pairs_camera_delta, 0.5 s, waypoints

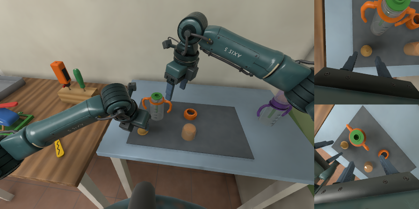R 67 -47 504, -10 67 74, 66 -51 55, 74. L -66 76 527, 15 43 89, 93 24 -27, 52. Base. Camera 472, 0 -74 -67

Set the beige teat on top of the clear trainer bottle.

R: position x=+0 y=+0 z=+0 rotation rx=+0.0 ry=+0.1 rz=+0.0 | L: position x=+8 y=+21 z=+42 rotation rx=+0.0 ry=+0.1 rz=+0.2 | base forward=+0 left=+0 turn_left=+0.0
